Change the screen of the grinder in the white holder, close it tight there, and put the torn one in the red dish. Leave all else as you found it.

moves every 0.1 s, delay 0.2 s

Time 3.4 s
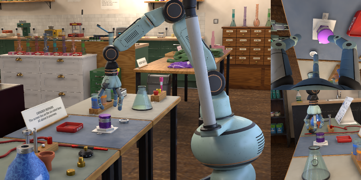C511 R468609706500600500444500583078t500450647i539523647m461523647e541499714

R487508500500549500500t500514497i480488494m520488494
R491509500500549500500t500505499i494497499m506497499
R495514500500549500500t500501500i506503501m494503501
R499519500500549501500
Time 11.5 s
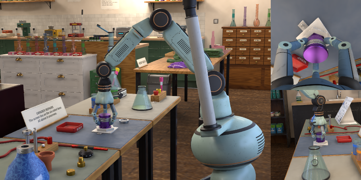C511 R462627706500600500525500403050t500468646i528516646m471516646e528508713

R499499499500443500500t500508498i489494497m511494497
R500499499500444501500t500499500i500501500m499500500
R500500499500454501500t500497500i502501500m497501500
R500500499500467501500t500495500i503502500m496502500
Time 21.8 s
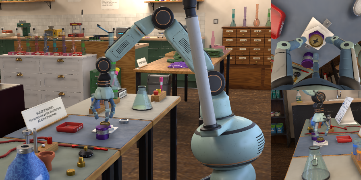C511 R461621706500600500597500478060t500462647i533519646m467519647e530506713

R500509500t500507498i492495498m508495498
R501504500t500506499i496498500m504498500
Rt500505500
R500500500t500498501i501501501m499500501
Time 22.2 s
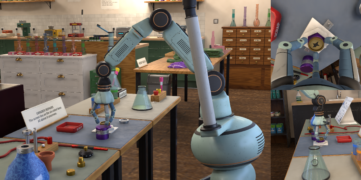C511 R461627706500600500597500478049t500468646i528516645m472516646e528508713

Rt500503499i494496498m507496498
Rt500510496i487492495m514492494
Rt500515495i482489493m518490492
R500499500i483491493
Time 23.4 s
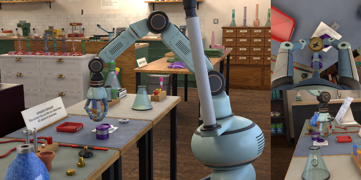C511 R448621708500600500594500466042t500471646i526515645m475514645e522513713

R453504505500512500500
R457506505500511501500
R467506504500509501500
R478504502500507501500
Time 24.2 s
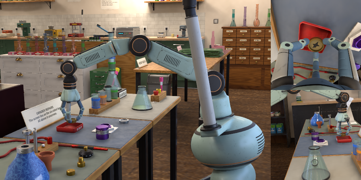C511 R420624711500600500583500444042t500471646i526515645m475514645e504537712

hold
R498500502
R497501505
R498507504500501500500
R499513501
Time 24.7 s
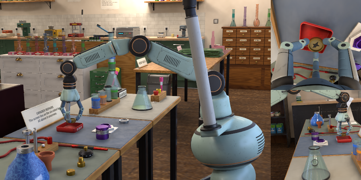C511 R420624711500600500583500444042t500471646i526515645m475514645e504538712

R500517499
R500518500t500510496i487492495m512493495
R500513500t500503499i496497499m504498499
R500507500t500499500i501501500m499500500
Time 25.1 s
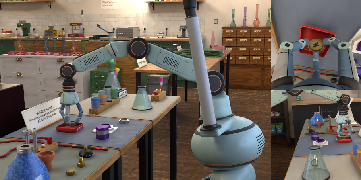C511 R419630712500600500582500443042t500471646i526515645m475514645e502541712

Rt500498500i502501500m498501500
hold
hold
hold
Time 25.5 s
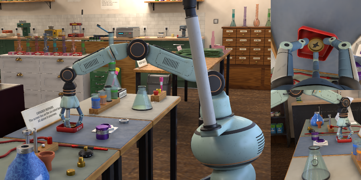C511 R419633712500600500582500443047t500469646i528516646m473515646e502542712

hold
R500493500
R500486500t500495500i504503500m496502500
R500479500t500494500i505503500m495503500
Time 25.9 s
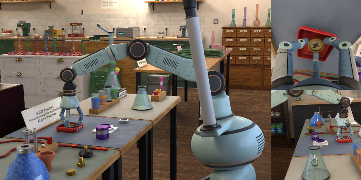C511 R419632712500600500582500443048t500468646i528516646m473515645e502541712

R502476500i504502501m495503501
R510479504
R521485508t500499501
R532492513
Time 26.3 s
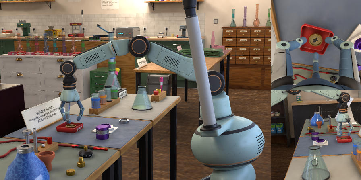C511 R421623713500600500582500443059t500463646i533519646m468518646e505535713

R542497517
R548500520
R551500521
R553500522
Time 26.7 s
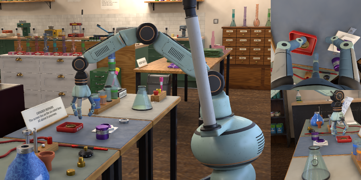C511 R438621720499600500582500443060t500462647i533519647m467519646e517519717

R552500521
R552500521
R551501521
R549507520
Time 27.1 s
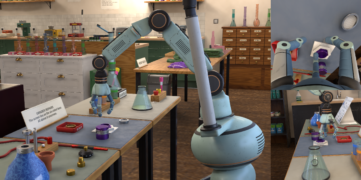C511 R461620729499600499582500443060t500462647i533519647m467519646e532506721

R543513517
R531513512501500499500
R521509508
R511504505
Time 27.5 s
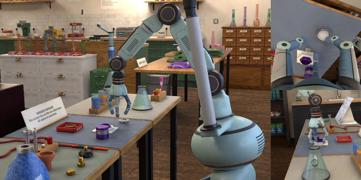C511 R480625737499600500582500443060t500462647i533519647m467519646e541501723

R505502503
hold
hold
hold
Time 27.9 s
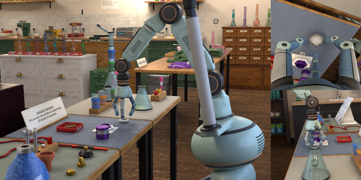C511 R483626738500600500582500443060t500462647i533519647m467519646e542500724

R501505501
R503510503
R502514502
R501515501t500506500i495497500m505497500
R500511500i491495500m509495500
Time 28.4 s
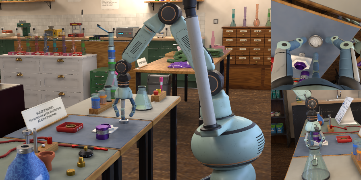C511 R484629739500600500582500443060t500462647i533519647m467519646e540502725

R499506500t500506500i495498500m504498500
R500503500t500506500i495497500m504498500
Rt500504499i496498499m504498499
Rt500509497i488493496m512493496
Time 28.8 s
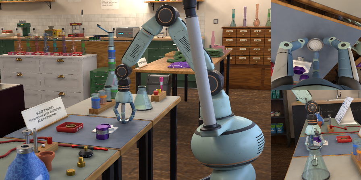C511 R484633739500600500582500443047t500468647i527516647m473515647e538503725

Rt500514494i482489492m518490492
Rt500515494i481489491m519489491
hold
R500499500m517490492
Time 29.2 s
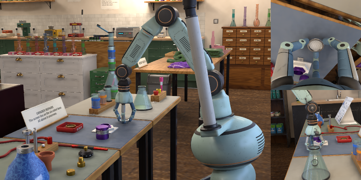C511 R484633739500600500582500443042t500470646i525515646m475515646e538503725

R500494500
R499488498
R494482491500497500500
R488479483500493500500
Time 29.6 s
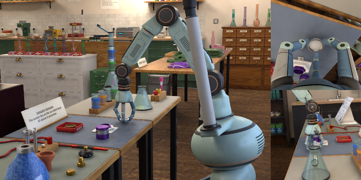C511 R484631739500600500582500443042t500470646i525515646m475515646e540502725

R483482474500490500500
R477487467500488500500
R473493462500486500500
R472498459499486500500
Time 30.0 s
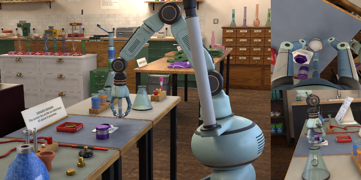C511 R477623728500600501590500455042t500470646i525515646m475515646e540501720

R474500461499486500500
R476500466499486500500
R481500473500489500500
R487501481500493500500
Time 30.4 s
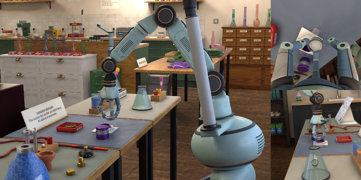C511 R465622711500600500597500476042t500470646i525515646m475515646e533505715

R493503490499496501500
R498505498
R501505501
hold
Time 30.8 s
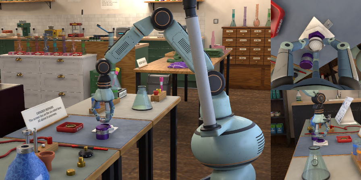C511 R461624706500600500599500483042t500470646i525515646m475515646e530507713

R500501500i482488491
hold
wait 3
R500501500
R500504500
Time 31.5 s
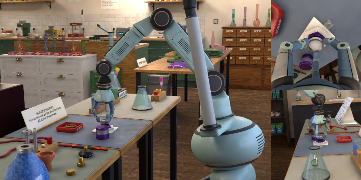C511 R461624706500600500598500483042t500470646i525514646m475514646e529507713

R501505500
R501505501
R500505501
R499505500
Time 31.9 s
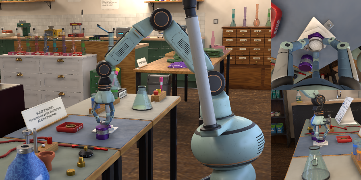C511 R462626706500600500598500483042t500470646i525514646m475514646e529508713

hold
R500501500
hold
hold
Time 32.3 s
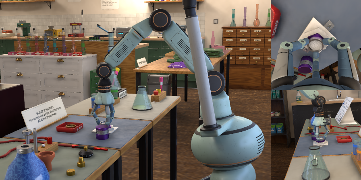C511 R462628706500600500598500483044t500469646i526515646m475515646e528508713

Rt500511496i486491494m513493495
Rt500504499i495497499m505497499
Rt500499500i501500500m499501500
Rt500497500i502502500m497502500
Ri502501500m498501500
hold
R500499500t500495500i505503500m495503500
R500494500t500489500i511506500m489506500
R500488500t500490500i510506500
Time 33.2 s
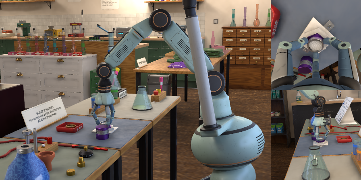C511 R462628706500600500598500483049t500467646i528516646m473516646e528508713

R500483499i507504500m493504500
R500481498t500497500
R500483490
R499488479
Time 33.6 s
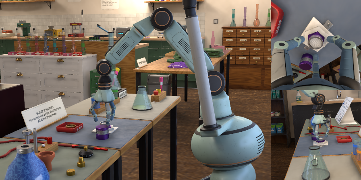C511 R462622706500600500598500483072t500456646i538522646m462522646e531505713

R498494467500501500500
R498498458500502499500
R499500455500502499500
R499501458500502500500
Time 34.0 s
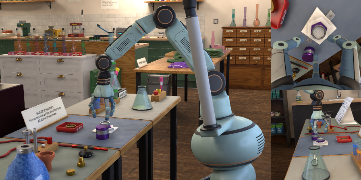C511 R461617695500600500598500482073t500455646i539522646m462522646e531505708

R499502468
R499503478499501500500
R499502487
R500501494
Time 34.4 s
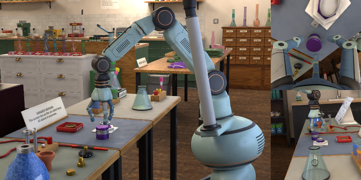C511 R461618679500600501598500479073t500455646i539522646m462522646e529507702

hold
hold
hold
R500500498t500503500i496498500m503498500
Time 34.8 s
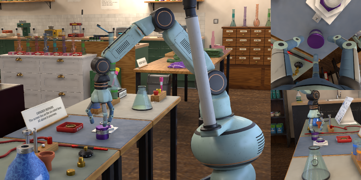C511 R461618676500600500598500479073t500455646i539522646m462522646e529507702

R500501496t500509499i488493498m511493498
R499506497t500504500i495497500m505497500
R499512500t500499501i503502501m498501501
R500520501t500496501
R500524500
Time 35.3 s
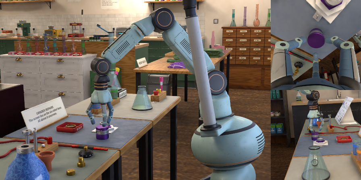C511 R460620675500600500598500479059t500461646i532518646m468518646e527508701

R500524500
R500520500t500507500i494496500m506497500
R500513500t500504499i495497499m505498499
R500507500t500515496i481489494m519489494
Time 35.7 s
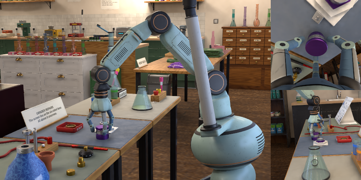C511 R460630675500600500598500479069t500458647i537521647m464521647e523512700

R500503500t500505500i495497500m504497500
Rt500498501i502501501m499501501
Rt500512497i484490495m514492496
Rt500526490i468481483m531482484
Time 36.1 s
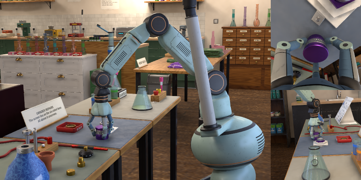C511 R460633675500600500598500479053t500464646i530518646m471516646e522513700

Rt500535483i459476472m540477473
Ri460476473m539479474
R500499500t500533484i461476474
R500492500
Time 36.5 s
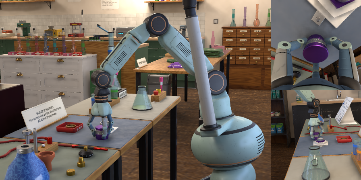C511 R460633675500600500598500479049t500466646i528517646m473515645e522513700

R500484500t500532485
R500476500
R501473501
R501476510501500500500
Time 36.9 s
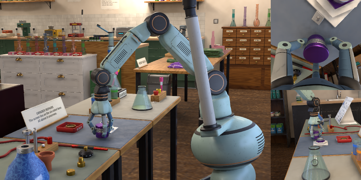C511 R460628675500600500598500479049t500467645i528518646m473516645e525511700

R501483521502500500500
R501491534502500501500
R502497542503500501500
R502499545
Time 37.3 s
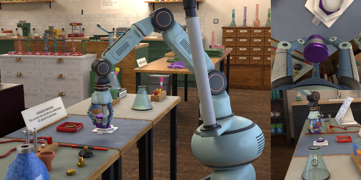C511 R461619681500600501598501479049t500467645i528518646m473516645e530506704

R502500542502500500500
R501500535503500501500i462474474
R501501523503500501500
R501503512503500501500
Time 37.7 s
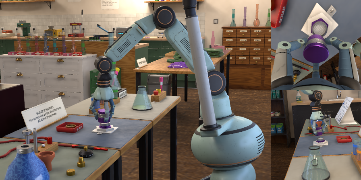C511 R461619701498600504598502479049t500467645i528518646m473516645e532505711

R500504504503500501500
R500504499
R500503499
hold
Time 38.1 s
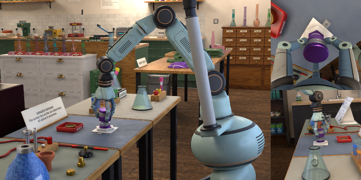C511 R462621705497600508598505479049t500467645i529517646m474516645e532505711

hold
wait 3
R500501500
R500502499
R500503499
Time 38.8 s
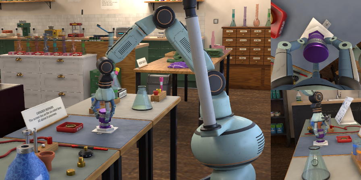C511 R462621705497600508598505479049t500467645i529517646m474516645e532505711

R500504499
R500503500
R499501502
R499500502
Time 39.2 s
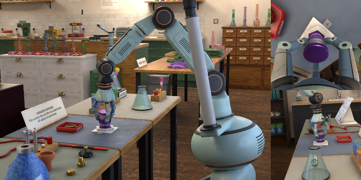C511 R462623705497600508598505479049t500467645i529517646m474516645e531506711

R500501501
R500503500
R500504500
R500505500498500499500
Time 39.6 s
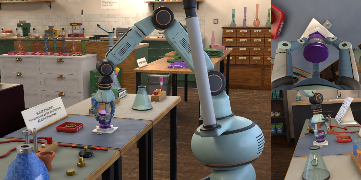C511 R461624705497600508598505479049t500467645i529517646m474516645e530506711

R500504501495500498500
R500504501494500498500
R500504501495500499500
R500503501497500500500
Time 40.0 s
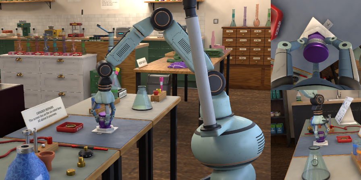C511 R462626705499600503598501479049t500467645i529517646m474516645e529507712

hold
hold
R499500500500512499500
R499501500500526499500
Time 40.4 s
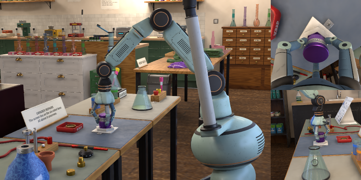C511 R462627706500600500598500479049t500467645i529517646m474516645e529508713

R499501500500540500500
R499501500500552500500
R499501500500556500500
R499501500500557500500
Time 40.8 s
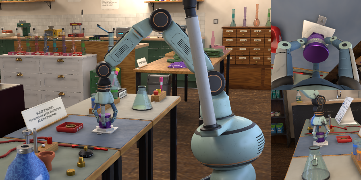C511 R461627706500600500570500429049t500467645i529517646m474516645e528508713

R499501500500557500500
R499501500500556500500
R500501500500557500500
R500501500499558500500
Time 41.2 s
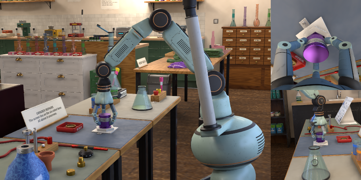C511 R461627706500600500491500400049t500466645i529516646m474516645e528508713

R500501501499558500500
R500501501500557500500
R500501500500557500500
R500501500499556500500
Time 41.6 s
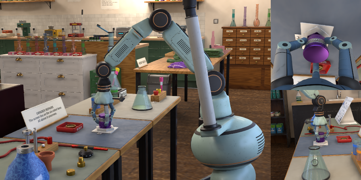C511 R461627706500600500417500444049t500466645i529516646m474516645e528508713

R500501500499557500500
R500501500500558500500
R500501500500557500500
R501501500499558500500
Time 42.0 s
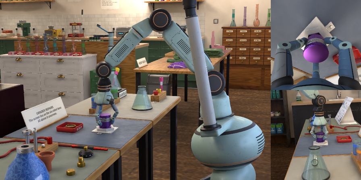C511 R461627707500600500403500526049t500466645i529516646m474516645e528508713

R500501499499557500500
R500501499500558500500
R500501499500558500500
R500501499500557500500
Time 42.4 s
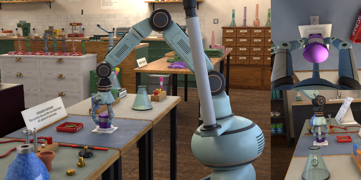C511 R462627707500600500459500591049t500467645i529517646m474516645e528508713

R500501499500557500500
R500501499500557500500t500525490i469480483m530483483
R500501499500557500500t500509497i488492496m511493496
R500501499500554500500t500499500i501500500m499500500
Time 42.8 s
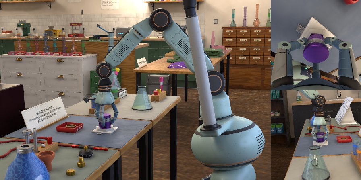C511 R462627706500600500544500590049t500466645i529517646m474516645e528508713

R499501499500546500500t500497500i502501500m498501500
R499501499500531500500t500496500i503502500m496502500
R500501500500505500500
R500500501500480501500t500499500i502501500m498501500
